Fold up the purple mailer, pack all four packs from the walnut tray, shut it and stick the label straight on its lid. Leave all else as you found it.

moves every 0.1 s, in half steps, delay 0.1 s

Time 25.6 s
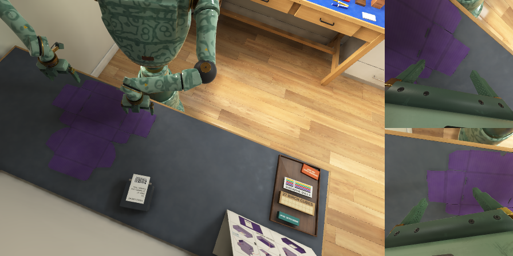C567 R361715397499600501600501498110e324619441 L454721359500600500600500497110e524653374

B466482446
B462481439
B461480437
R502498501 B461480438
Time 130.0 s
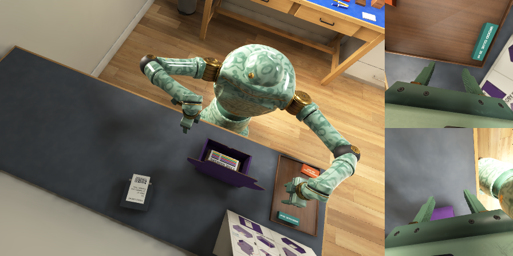C567 R513721344501600500537499593071e468681398 L629728262500600501464500407061e686690304

L535536391498496499495
L532536399
L523524436498498499495
L509510476
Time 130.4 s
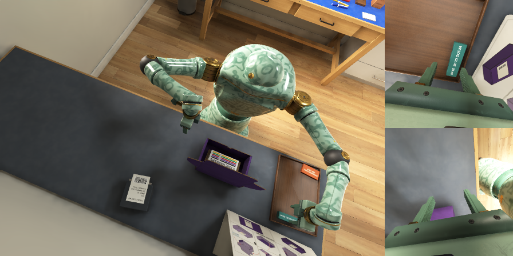C567 R513721344501600501537499593071e468681398 L636735241500600501466501406051e677696300

L501500496496500499495
R501498503
L502500501498500499495
hold
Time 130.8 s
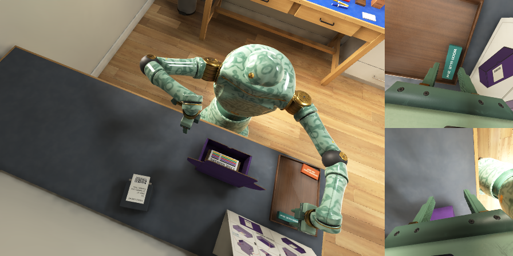C567 R513721344501600501537499593071e468681398 L637735240500600500466500406041e675697299

L500500500500500500504
L499508496
L497518490
L498532493
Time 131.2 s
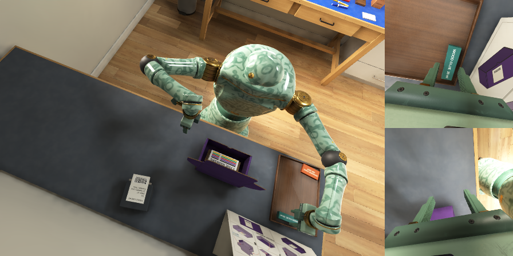C567 R513721344501600501537499593071e468681398 L637736239500600500466500406045e675697299

L499540497500502500495
L500530500
L500512500500500500495
L501500503
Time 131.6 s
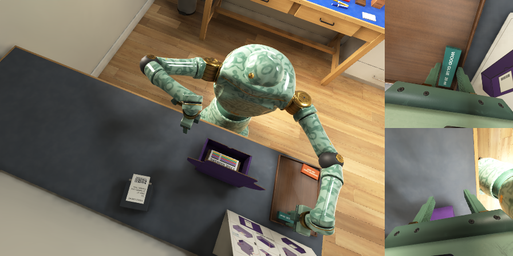C567 R513721344501600501537499593071e468681398 L636743238500600500466501406035e674701299

L501498503498500499495
hold
L500498500500500500495
hold
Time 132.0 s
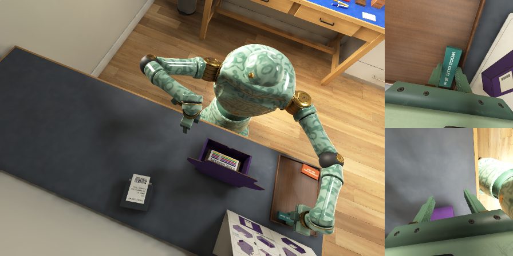C567 R513721344501600501537499593071e468681398 L637743238501600500466500406031e674701299

L499492502
L501466503
L499436508
L488426538
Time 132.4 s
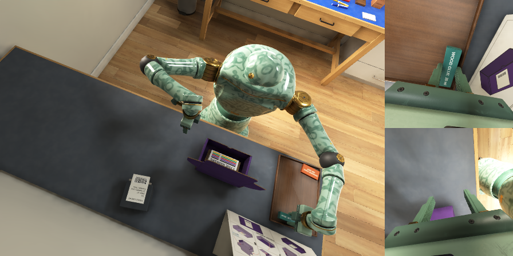C567 R513721344501600501537499593071e468681398 L637741238501600500466500406031e674700299

L477432577
L469446608500502500500
L463456627
L447468628504502499500
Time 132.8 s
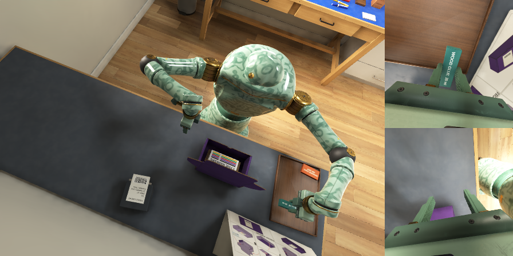C567 R513721344501600501537499593071e468681398 L632727252501600498465499406031e681692302

L432474622504502499500
L414480614
L402486605502502501500
L388494585
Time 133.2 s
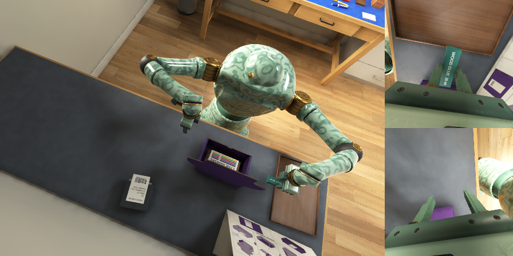C567 R513721344501600501537499593071e468681398 L616721279501600499464499407031e683685304

L381500565
L376504555
L374504554
L373504552501502503500
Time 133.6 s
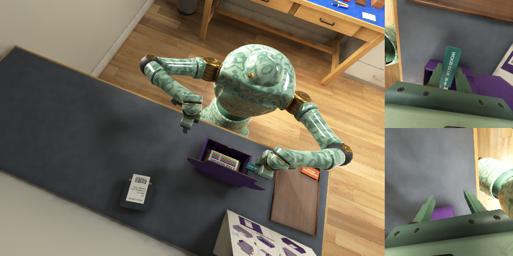C567 R513721344501600501537499593071e468681398 L592721292502600500464500407031e665679301

L380504548
L423504532
L469502514
hold
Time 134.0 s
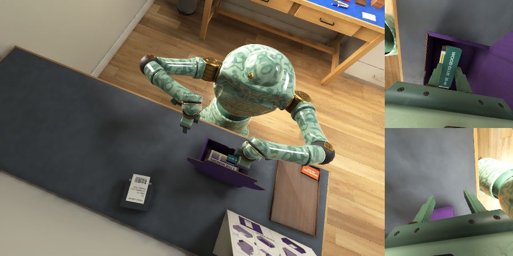C567 R512721344501600501537499593071e468681398 L573722300502600500463500407031e644677301

hold
L499534502
L502566501
L503570499
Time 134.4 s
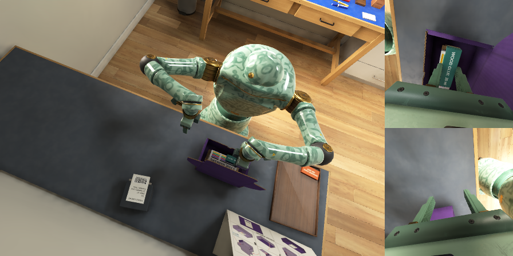C567 R512721344501600501537499593071e468681398 L573727301501600500463500407031e644678300

L502550501500500500514e502540490
L501526503
hold
hold
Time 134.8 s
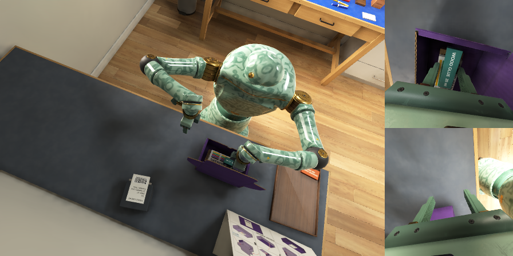C567 R513721344501600501537499593071e468681398 L573736300501600500463500407045e645687298

hold
hold
L517456495
L542420485
L581432470
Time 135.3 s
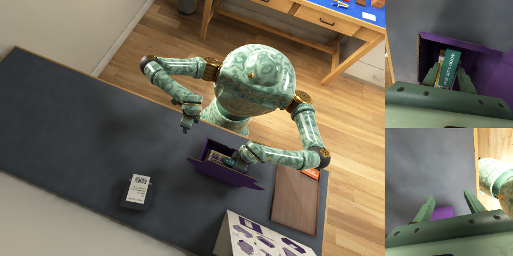C567 R512721344501600501537499593071e468681398 L575730299501600500463500407045e646685298

L614472456
L632496448
L633498450501502498500
L636498466
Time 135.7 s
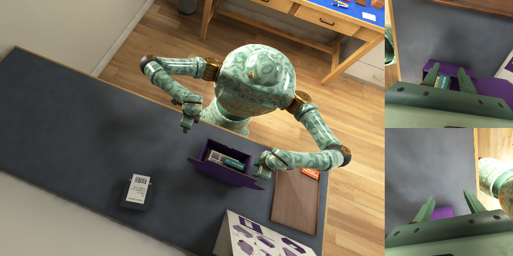C567 R513721344501600501537499593071e468681398 L598724290500600500463500407045e666681300

L638500484
L640504502498502499500
L641506515
L644506520501504498500
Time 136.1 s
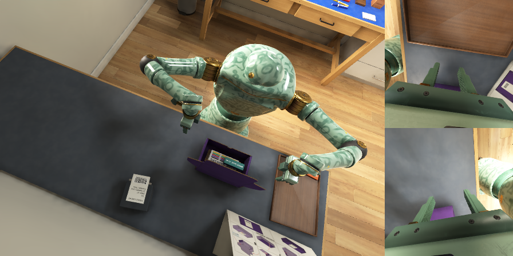C567 R513721344501600501537499593071e468681398 L626725287500600499461499408045e690686308

L641506521501502498503
L636512517501502498500
L631522513501504498505
L622532504501506496500
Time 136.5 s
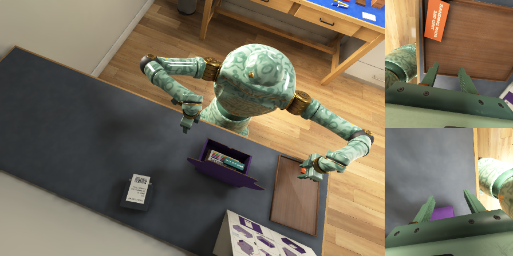C567 R513721344501600501537499593071e468681398 L655726291500600499459499409053e712693324

L616542497501506496505
L611546493501506498500
L604544495501506498500
L567528497
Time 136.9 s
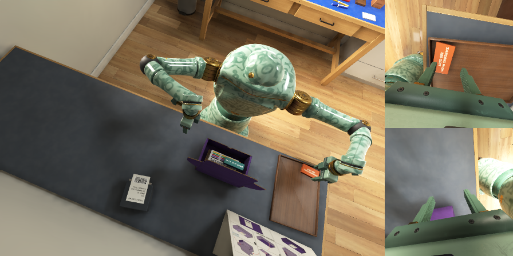C567 R513721344501600501537499593071e468681398 L679735290500600500455500411058e723701340

L526510499499502497500
hold
hold
L482512515500500500495
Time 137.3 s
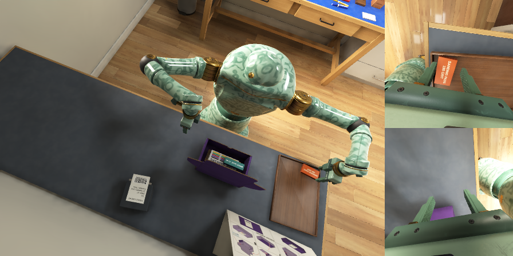C567 R512721344501600501537499593071e468681398 L684737290501600500454500411058e726703345

L467524526500502500500
L473528522500502500495
L490524509
L499516502500500500495
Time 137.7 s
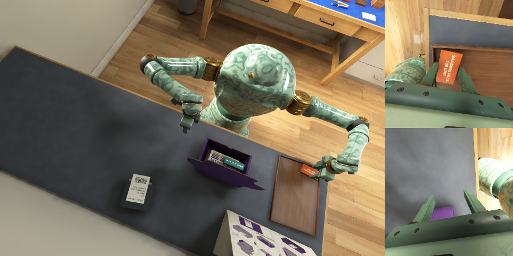C567 R512721344501600501537499593071e468681398 L680741293501600500453500412048e726703346

hold
L500504500500500500495
hold
L500504500500500500495
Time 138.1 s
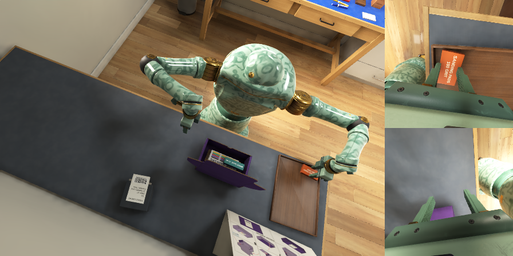C567 R513721344501600501537499593071e468681398 L680743294501600500453500412039e726703347

hold
L501504498500500500495
L496504494
L490504486500500500495
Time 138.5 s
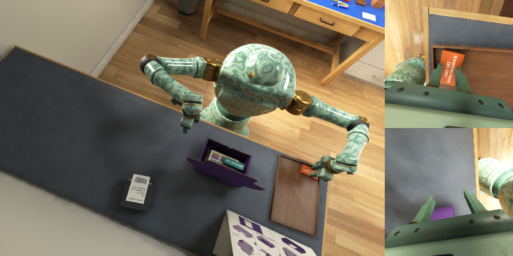C567 R513721344501600501537499593071e468681398 L680743293501600500453501412030e726703346

L484504479
L484502479500500500497
L488496485
L494486494500500500540
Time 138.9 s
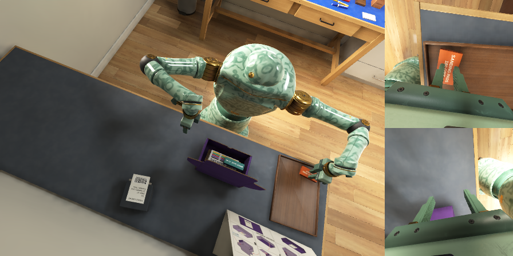C567 R513721344501600501537499593071e468681398 L677743290501600500453501412021e724702342

L496474501497500501540
L494470506497500501527
L494480506500500500500
L497492503
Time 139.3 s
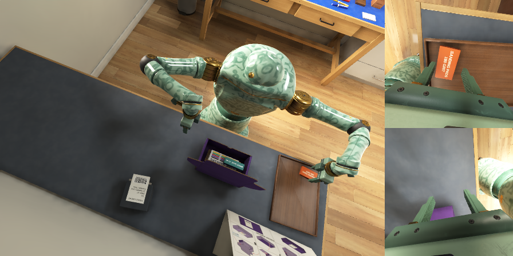C567 R513720344501600501537499593071e468681398 L675738290500600499453500412063e724702341

hold
hold
hold
L502516505500498500497
L506532506500498500497
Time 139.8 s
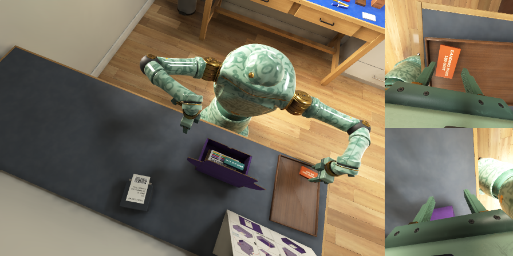C567 R513721344501600501537499593071e468681398 L675738290501600500453500412063e723701340

L506536506
L503530503500500500495
L500518500
L500506500500500500495
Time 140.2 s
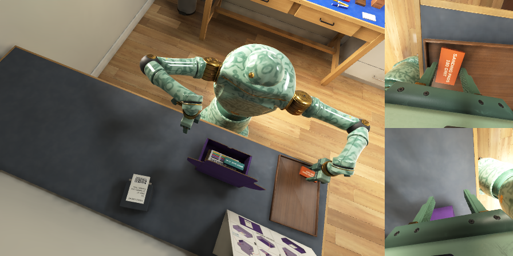C567 R513721344501600501537499593071e468681398 L676745291501600500454501411055e725703343

hold
L501498503500500500495
hold
L500494500500500500495
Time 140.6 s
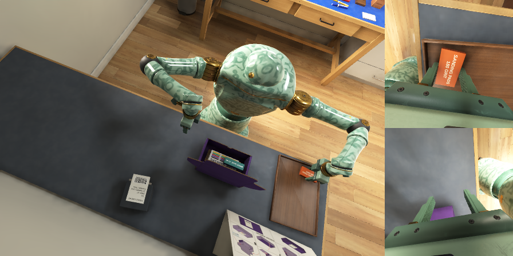C567 R513721344501600501537499593071e468681398 L676746291501600500454501411049e725703343

L500468500
L496440501
L468426499500498500500
L435428498500494500500
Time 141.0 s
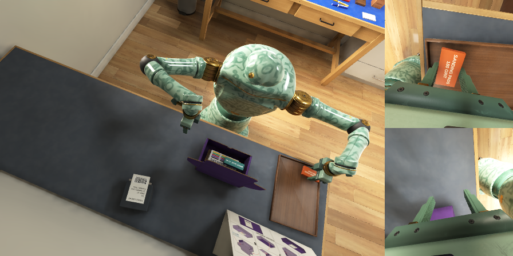C567 R513721344501600501537499593071e468681398 L676739291501600500454500411048e724702342

L402438494500492500500e454462422
L383448494500492500500e440452414
L371466492500494500500e429452415
L366484488500496500500
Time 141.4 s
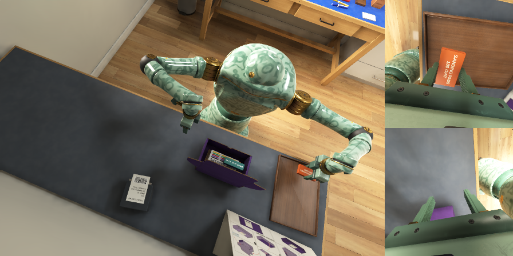C567 R513720344501600500537499593071e468680398 L658726290501600500458500409048e715695327

L365492485499496502500
L364492487
L364494487
L364496489499498502500
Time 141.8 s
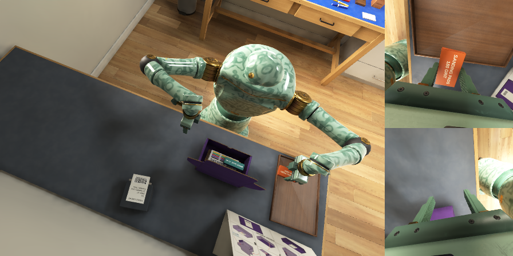C567 R513721344501600501537499593071e468681398 L630723287502600500461501408048e695686310

L369498508
L376500530
L381502542
L381504546
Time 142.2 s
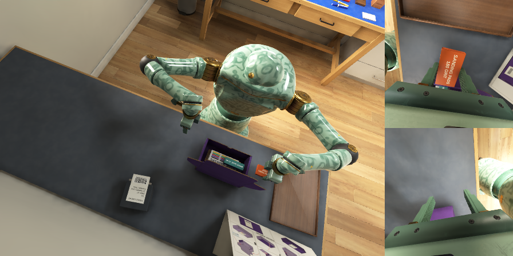C567 R513721344501600501537499593071e468681398 L603723289502600500462501408048e672681301

L381504546501498503500
L381502546
L380502548
L380504548e384504515
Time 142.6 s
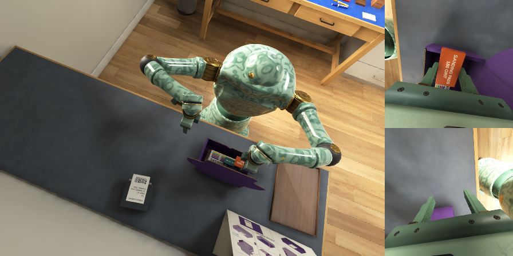C567 R513721344501600501537499593071e468681398 L578723298502600500463501407048e649678300

L381504546
L389504543
L428502529
hold
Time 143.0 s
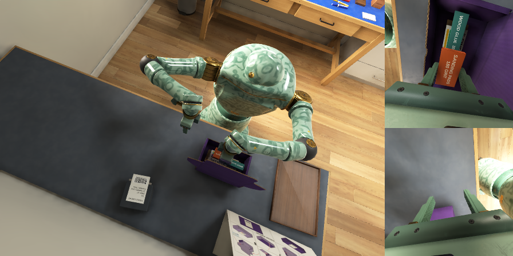C567 R512721344501600501537499593071e468680398 L554724308502600501463501407048e625678305

L498500499
hold
hold
hold
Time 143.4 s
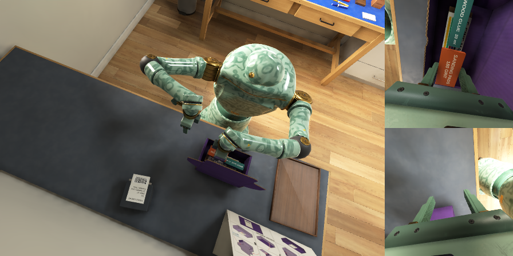C567 R513721344501600501537499593071e468680398 L550724309501600500463500407048e622678307

L500534500
L498568499
L498572499500498500500
L500552500500498500514
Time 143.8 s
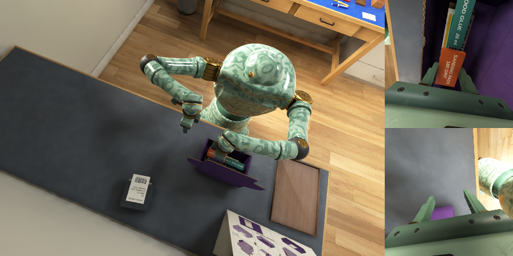C567 R513721344501600501537499593071e468681398 L550729309501600500463500407048e622683305

L501526503
hold
hold
hold
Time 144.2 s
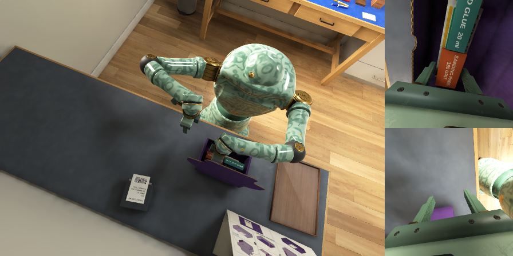C567 R512721344501600501537499593071e468680398 L550739309501600500463501407062e622687304

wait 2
L510456497
L524420492
L557422482
L592452474500500500504
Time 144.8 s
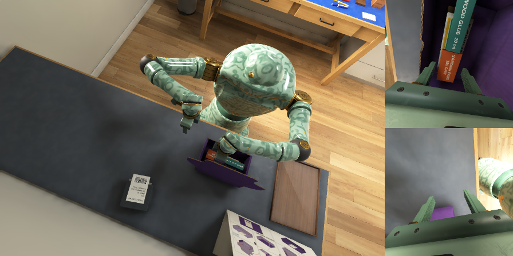C567 R512721344501600501537499593071e468680398 L552730308501600500463500407062e624682305

L617476464
L627486461
L631492462
L631492462501500498503
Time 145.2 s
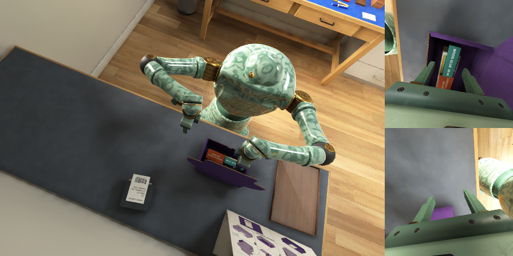C567 R513721344501600501537499593071e468681398 L577723300500600500463500407066e646678300

L631492462
L621492465
L578496477
L531500492
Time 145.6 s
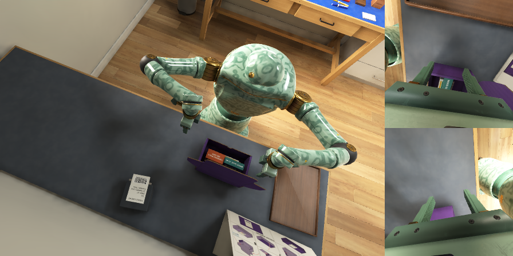C567 R513721344501600501537499593071e468681398 L600722293500600500463500407069e671680302

L504500499
hold
hold
hold
